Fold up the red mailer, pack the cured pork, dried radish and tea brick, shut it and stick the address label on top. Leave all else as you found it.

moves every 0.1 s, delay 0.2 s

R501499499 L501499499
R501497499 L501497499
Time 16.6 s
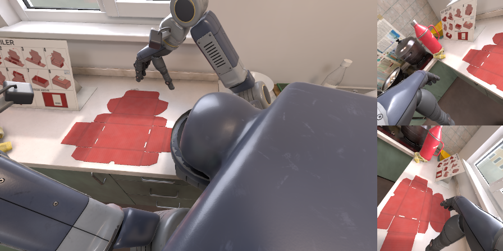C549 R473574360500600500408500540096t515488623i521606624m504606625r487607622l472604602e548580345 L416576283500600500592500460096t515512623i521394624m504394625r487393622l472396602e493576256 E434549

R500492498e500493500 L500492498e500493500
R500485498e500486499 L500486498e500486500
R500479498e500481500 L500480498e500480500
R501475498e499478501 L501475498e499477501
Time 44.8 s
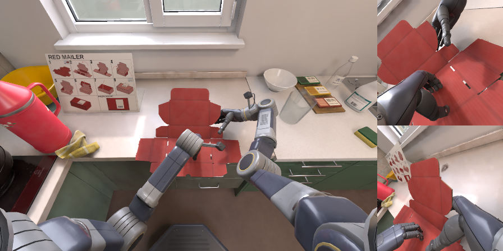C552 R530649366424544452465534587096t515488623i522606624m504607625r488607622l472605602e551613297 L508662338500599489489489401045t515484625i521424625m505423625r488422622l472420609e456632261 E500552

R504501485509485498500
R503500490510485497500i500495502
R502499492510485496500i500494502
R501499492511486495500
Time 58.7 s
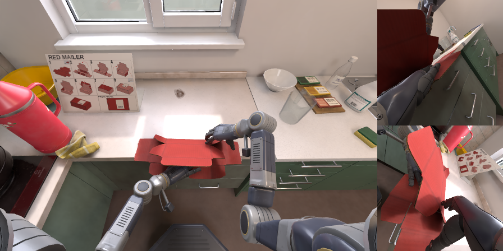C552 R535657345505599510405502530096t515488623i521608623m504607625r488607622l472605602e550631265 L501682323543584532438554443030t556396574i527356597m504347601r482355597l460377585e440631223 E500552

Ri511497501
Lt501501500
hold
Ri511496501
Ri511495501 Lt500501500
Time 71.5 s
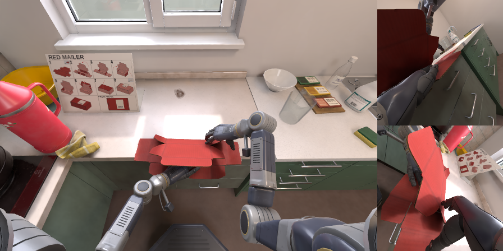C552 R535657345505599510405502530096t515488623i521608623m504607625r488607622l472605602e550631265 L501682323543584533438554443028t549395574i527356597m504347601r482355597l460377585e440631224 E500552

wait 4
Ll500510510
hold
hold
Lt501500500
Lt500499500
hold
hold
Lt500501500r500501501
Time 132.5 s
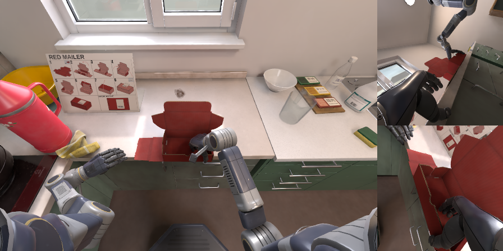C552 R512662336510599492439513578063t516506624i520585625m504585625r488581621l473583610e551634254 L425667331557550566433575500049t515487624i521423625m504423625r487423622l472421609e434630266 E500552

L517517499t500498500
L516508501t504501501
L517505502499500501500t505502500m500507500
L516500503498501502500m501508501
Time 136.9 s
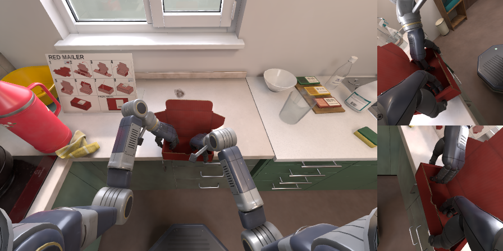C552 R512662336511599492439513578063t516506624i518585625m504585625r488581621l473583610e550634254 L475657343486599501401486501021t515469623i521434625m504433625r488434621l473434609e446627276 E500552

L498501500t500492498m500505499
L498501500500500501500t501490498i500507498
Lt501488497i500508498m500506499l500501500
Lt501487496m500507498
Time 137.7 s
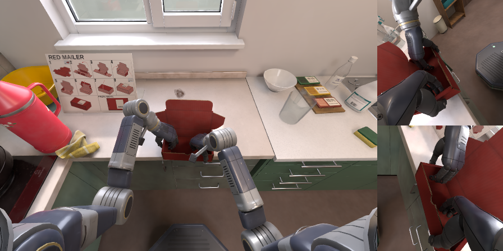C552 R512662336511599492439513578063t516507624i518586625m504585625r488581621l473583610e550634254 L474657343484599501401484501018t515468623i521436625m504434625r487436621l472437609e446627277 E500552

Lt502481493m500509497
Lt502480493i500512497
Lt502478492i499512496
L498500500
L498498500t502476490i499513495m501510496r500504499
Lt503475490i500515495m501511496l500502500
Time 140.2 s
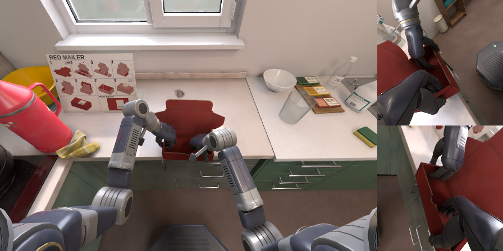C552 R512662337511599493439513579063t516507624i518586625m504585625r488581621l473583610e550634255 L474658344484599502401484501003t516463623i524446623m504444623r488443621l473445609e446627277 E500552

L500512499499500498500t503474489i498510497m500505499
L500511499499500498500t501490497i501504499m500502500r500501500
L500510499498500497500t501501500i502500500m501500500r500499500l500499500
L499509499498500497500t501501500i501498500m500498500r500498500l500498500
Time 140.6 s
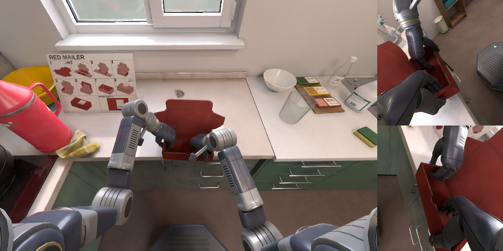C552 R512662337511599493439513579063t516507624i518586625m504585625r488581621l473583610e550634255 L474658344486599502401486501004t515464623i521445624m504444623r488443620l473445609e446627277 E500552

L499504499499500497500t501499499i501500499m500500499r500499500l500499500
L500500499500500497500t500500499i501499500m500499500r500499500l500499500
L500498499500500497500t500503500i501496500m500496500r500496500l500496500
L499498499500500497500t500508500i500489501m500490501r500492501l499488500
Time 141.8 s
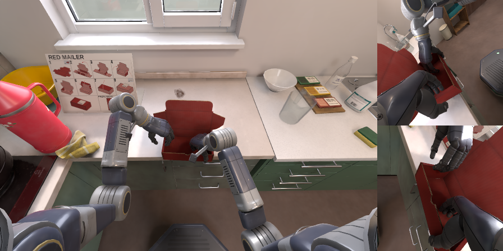C552 R512662336511599492439513578064t516506624i518585625m504585625r488581621l473583610e550634254 L469646343495600501400495501029t515476624i521432625m504432625r488431621l473429609e444626278 E500552

L499521499i500498501
L498521500m500498501
Rt499502500i503499500m500499500r500499500l500499500 L497519500i499495503m500496502
Rt500498500i503501500m500504500r500508500l500508499 L496511500i499493503
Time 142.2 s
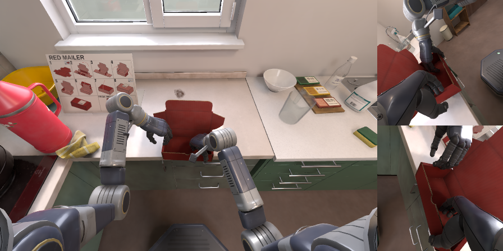C552 R512662337511599493439513578064t516507624i518587625m504585625r488581621l473583610e550634255 L469648344497600502400497501025t515476624i521436623m504435624r488431621l473429609e444626279 E500552

Rt500502500i502498501m500499500r500499500l500502500 L496502500i499492504m500494503
Rr500497500l500496500 L497493500i500492503m500495502
Rl500494500 L500486500
Ri502501501 L501487499i500500499m500501499
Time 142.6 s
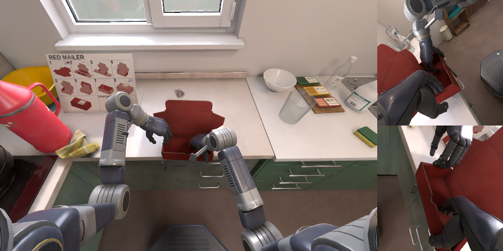C552 R512662336511599492439513578064t516506624i519586624m504585625r488583622l473586610e550634254 L468647343496600500400496501030t515476624i521431626m504430626r488431621l473429609e444626279 E500552

Li500503498m500502499
Li500503499m500502499
hold
L500500500
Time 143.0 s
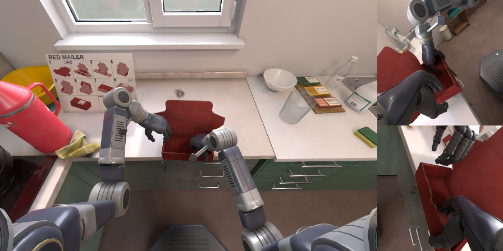C552 R512662336511599492439512578063t516506624i519585625m504584625r488580622l473582609e550634254 L468643342495600500400495501030t515476624i521431626m504431625r488431621l473429609e444625280 E500552

hold
R501504494496500497500 L506500501499501500500t500502500i500498500m500498500r499497500l500497500
R501491492496501497500 L519500502496503501500
R500475491497502498500t499498500i502501500m500504500r500504500l500501500 L523504503495503501500t500503500i500497500m500497500r500496500l500496500
R500461491499502499500t499496500i501502500m500505500r500509500l500509499 L513511503
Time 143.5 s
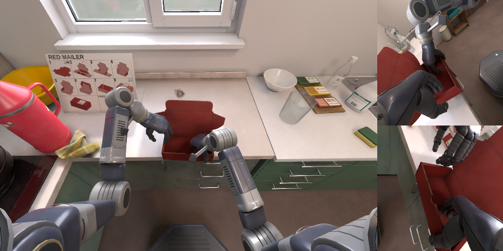C552 R513660334512599490440515579061t516509624i520587625m504584625r488580622l473582609e550634253 L472643343494600497400494503032t515477624i521430626m504429625r487429621l473427609e445624281 E500552

R499456493499503500500t500498500i500501500m500503500r500507500l500505500 L503517503500501500500t500503500i500497500m500497500r500497500l500497500
R494454499499506501500 L499520504
R490454508498511503500t500504500i500498500m500499500r500498500 L498521505t500504500i500496500m500496500r500497500l500497500
R487456516498515505500t501516499i500492500m500496500e479486538 L498521505
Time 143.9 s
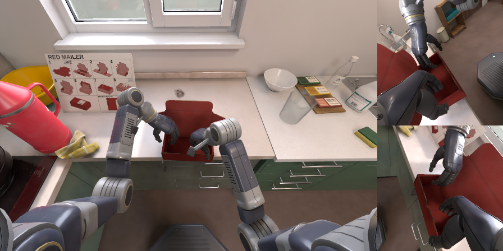C552 R511642332511599489445515582067t515506624i521588625m504588625r487588622l473588609e547632261 L475650345494600495400494505039t515480624i521426626m504426625r487426621l473424609e446623282 E500552

R485457520498516505500t500505500i500495500m500495500r500495500l500497500 L499520505r500498500l500498500
R484457519499517506500t500505500i500497500m500498500 L499517503
R487456519499517506500t500514498i500492499m500494499r500495500l500496500 L499515501
R491457520499517506500t500499500i500499500m500499500 L500514500
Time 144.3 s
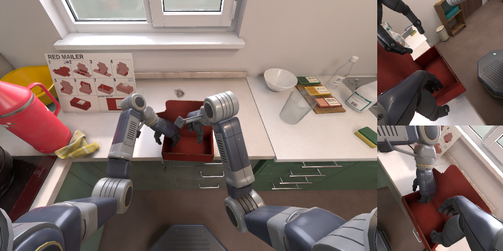C552 R505622340499599485466514593053t516515624i521582625m504583625r488583622l473585609e538625277 L475658347494600495400494505044t515483624i521423626m504423625r487423621l473421609e446624281 E500552

R494458521499518506500t500509499i500494500m500496500r500495500l500495500 L501514500
R496459521499518506500t499494501i500499500m500499501r500498500l499499500 L501514501
R497467517499514504500t500503500i500497500r500498500l499498500 L500514500i500499500
R499484510500506502500t500494500i500501500m500497500l500499500 L499514500m500497501
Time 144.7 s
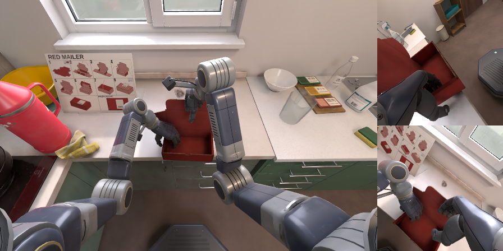C552 R501603350486598485491514599040t515523624i521576625m504580625r488578622l473580609e529613292 L475663348495600496400495506042t515483624i521425625m504425624r487423621l473421609e446624282 E500552

Rt500496500m500497500 L498514500i500497501m500496502
R501502501500500500500 Li499496501
Lm499494502
R498500509t500502500i500499500r500497500l500497500 Li499495501m499494503
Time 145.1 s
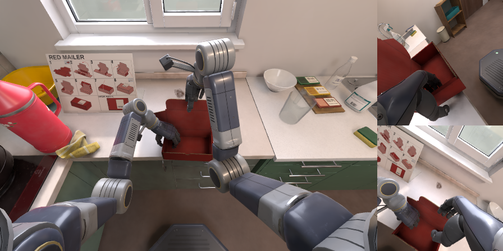C552 R500599352483598485496514599044t515517624i521577625m504577625r488578622l473580609e528609295 L475663349497600496400497506042t515483624i522426625m505426624r487423621l473421609e446624283 E500552

R494499528t501511499i500495500m500498500 Lm499493503
R492500543t500501500i500499500m500499500 Li499495502m499493503
R492501548t501510498i500494499m500496499 Li499494502m499492503
R494508542t499497501i501500500m500498500 Li498494502
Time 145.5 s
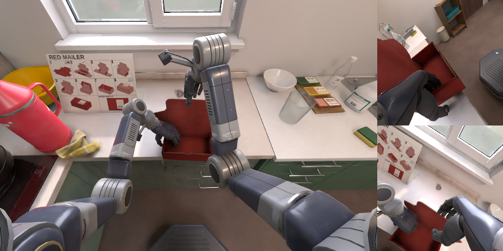C552 R498599363484598485496515599036t516523624i521574625m504575625r488575622l473577609e527604299 L475663349497600496400497506042t515483624i522425625m504426624r487423621l473421609e446624283 E500552

R498523530 Lm499492503
R500526512i500502501 Li498494501m499492503
R500515492 Li498494501m499492503
R499504479t500499500 Li498493501
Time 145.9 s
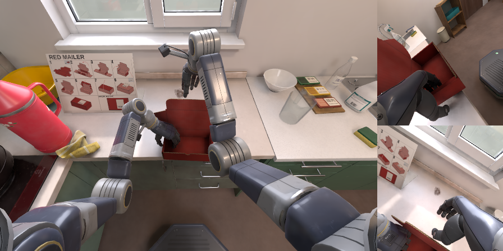C552 R496606375484597485496515599038t515521625i521574625m504574625r488575622l473577609e528602302 L475663349497600496400497506043t515483624i521425626m504425625r487423621l473421609e446624283 E500552

R499501474 Lm499491503
R499503474
R499506475t500498500 Li498493500
R499509477t500496500 Li499492500m500490503
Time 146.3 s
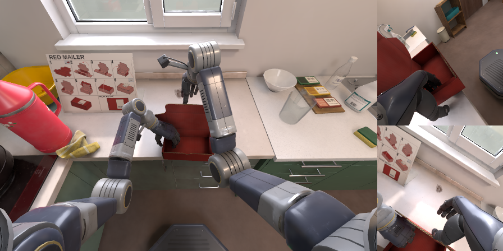C552 R496608365483598486496513599035t515523624i521574626m504574625r488575622l473577609e528609296 L475663349497600496400497506043t515483624i521425626m503424625r487423621l473421609e446624282 E500552

R499513479t501493501
R499519482t500491501 Li499492501
R500524488t500489501 Lm501489504
R500527498t500489501 Li499491502
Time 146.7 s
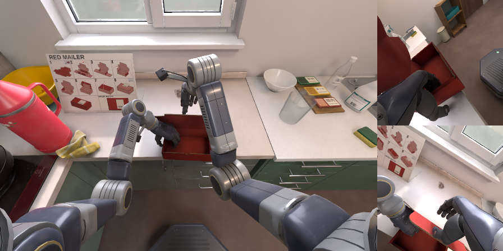C552 R495612356483598486496513599033t515525623i521574626m504574625r488575622l473577609e529615290 L475663349497600498400498506043t515483624i520425624m503425624r487423621l474421609e446624282 E500552

R501526509t500489501 Li500491502
R502523513500500500500t500499501i500498500r500497500l500497500 Lm502488505
R502516510502500500500t500512499i500493499m500497500
R502511507503500500500t501522496i500490498m500495499r500495500l500496500 Li499491501m501488504
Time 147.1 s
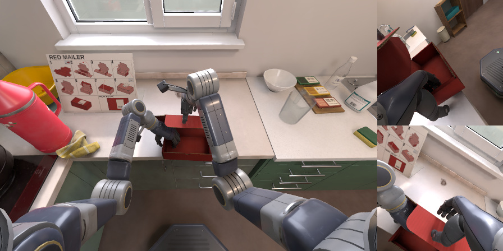C552 R496621357483598486496514599042t516517624i521573626m504574625r488574622l473576609e532618286 L475663349497600497400497506044t515483624i521424625m504424625r487423621l473421609e446624282 E500552

R502509506504500500500t501517496i500493498m500496499r500495500l500495500
R502509506504500500500t500508498i500495499r500495500l500495500
R502510505504500500500t500501500i500497500r500496500l500495500
R502507504 Lm499488504
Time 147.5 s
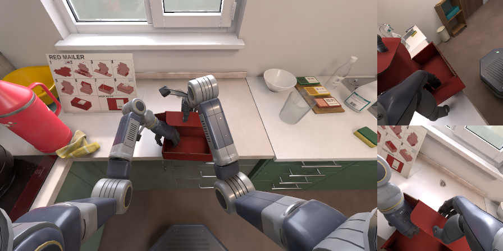C552 R496624359483598491496508600025t516529623i521568624m504569624r488568622l473570609e533620284 L475663349497600497400497506045t515483624i521423626m505424625r487423621l473421609e446624283 E500552

R501502502499500500500
R501499501497500500500i500499500l500501500 Lm499487503
R500498500496500500500i500500499r500501500 Lm498487503
R500496500496500500500t500500499i500501500m500501500r500502500l500502500 Li499493500
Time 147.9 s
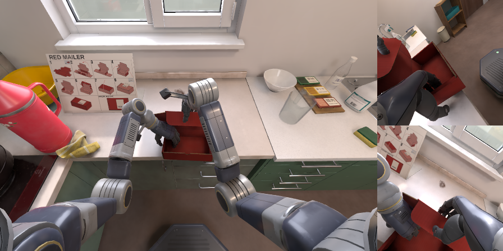C552 R496624359483598491496508600025t516528623i521567625m504569624r488566622l473567609e533621284 L475663349497600497400497506045t515483624i521423626m505424625r487423621l473421609e446624283 E500552

R500495499496500500500t500499500i500502500m500503500r500503500l500503500
R500488500497500500500t500499500r500503500l500503500
R501473503 Li499494500
R511467508500501502500 Lm498487504
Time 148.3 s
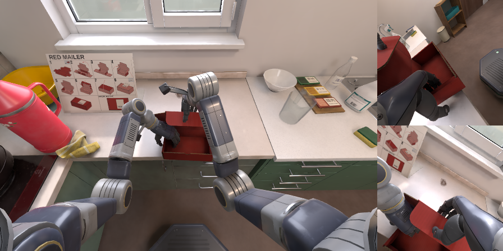C552 R496621358483598486496514599031t516525623i521571625m504571624r488569622l473571609e532618287 L475663349497600497400497506045t515483624i521422625m504423625r487423621l473421609e446624282 E500552

R528476515501502505500t500499500i500501500r500502500l500502500
R542488521502503508500t500497500i500502500m500501500r500505500l500505500 Li500495501
R546495522503504510500t499496501i500503500m500501501r500504500
R545501521503504511500t499496501m500501501 Li500496501
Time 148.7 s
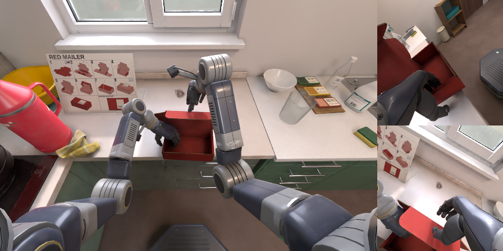C552 R506610364476596488498512599032t516524623i521571625m504572624r488572622l473573609e534613293 L475663349497600497400497506045t515483624i520422625m504423625r487423621l473421609e446624282 E500552

R544509520503504512500l499501500 Lm497486504
R545516519503504512500m500501500
R545518518503504513500 Li501496500
R536514515503504511500 Li501497500
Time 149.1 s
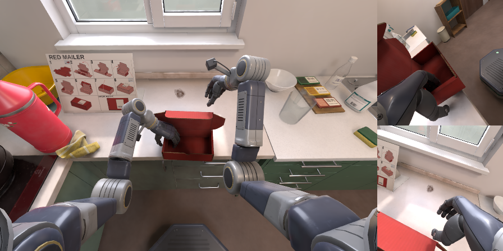C552 R525613373459591494502507600038t515520624i521573625m504573625r488574622l472576609e541616293 L475663349497600497400497506045t515483624i520422626m504424625r487423621l473421609e446624282 E500552

R518507508
Lm497485504
hold
hold
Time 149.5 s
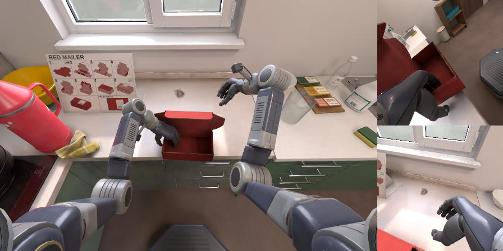C552 R534616377450586498504505600038t515520624i521573625m504574625r488574622l472576609e544617292 L475663349497600497400497506045t515483624i521422625m504424625r487423621l473421609e445624282 E500552

Li501498500m497484504
hold
R501502502 Lm496484504
Lm496483504
Li501499501
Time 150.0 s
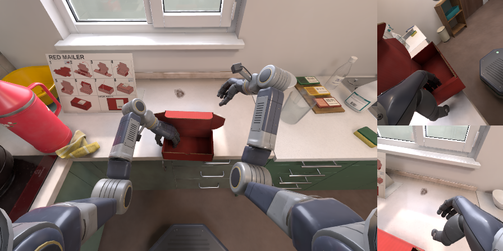C552 R534616377450587498505505600038t515520624i521573625m504574625r488574622l472576609e544617292 L475663349497600497400497506045t515483624i521422625m504424625r487423621l473421609e445624282 E500552

hold
hold
R504518498500500501500 Li500500501m497483504
R509534495500500502500
R511540494500501503500
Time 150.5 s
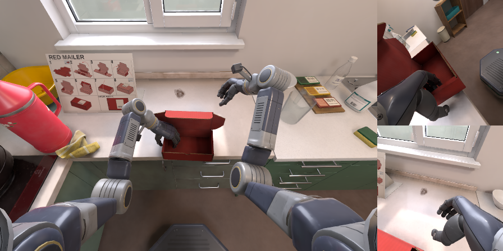C552 R534619376450586498504505600038t515520624i521573625m504574625r488574622l472576609e545618290 L475663349497600497400497506045t515483624i522422626m503423625r487423621l473421609e446624282 E500552

R509537492 Lm498483504
R504524482
R500509473500500501500 Li499501500m499483504
R495504471500500504500
